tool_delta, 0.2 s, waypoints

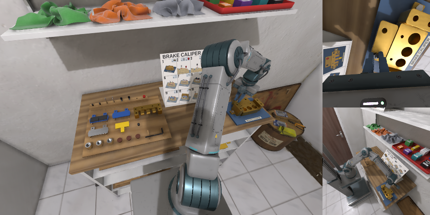R 449 555 554, 0 100 0, 61 0 -79, 11. Base. Head -15 49. Camera 611, 0 75 66, 100 0 0

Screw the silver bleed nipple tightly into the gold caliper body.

R501501501500500556489 B500500500 E501500
